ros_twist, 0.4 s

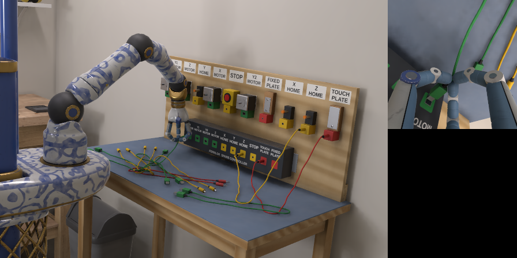R 631 96 60, 10 -1 -99, -35 94 -4, 2, tips 0 -9 133, 9 5 133, -6 5 132. Base. Camera -687 -1415 582, 66 72 -23, 74 -66 7

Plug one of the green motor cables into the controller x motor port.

twist: {linear: {x: 0.015, y: 0.015, z: 0.005}, angular: {x: 0.00, y: 0.00, z: 0.00}}
gripper: {position: 0.000}
thumb: {thumb_x: 0.000, thumb_y: 0.000, thumb_z: 0.000}
index: {index_x: 0.000, index_y: 0.000, index_z: 0.000}
middle: {middle_x: 0.000, middle_y: 0.000, middle_z: 0.000}
cmd_vel: {linear: {x: 0.000, y: 0.000}, angular: {z: 0.000}}
